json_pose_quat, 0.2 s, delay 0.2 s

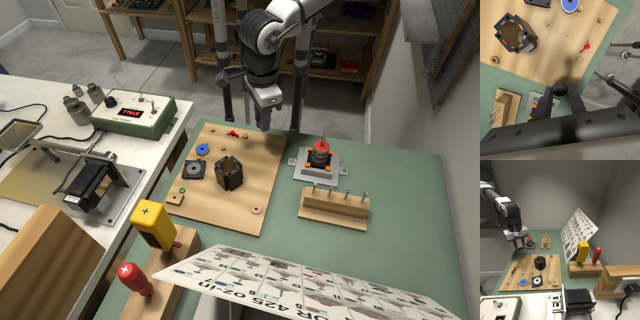R 607 129 122, 0 0 -100, -82 -58 0, 29. Base. Camera 1103 255 612, -58 -23 -78, -29 96 -7
{"arm": {"position": [0.607, 0.129, 0.122], "rotation": [0.002, 0.888, -0.460, -0.001], "gripper": 0.029}, "base": [0.000, 0.000, 0.000]}

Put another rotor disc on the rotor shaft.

{"arm": {"position": [0.614, 0.222, 0.156], "rotation": [0.001, 0.759, -0.651, -0.002], "gripper": 0.025}}
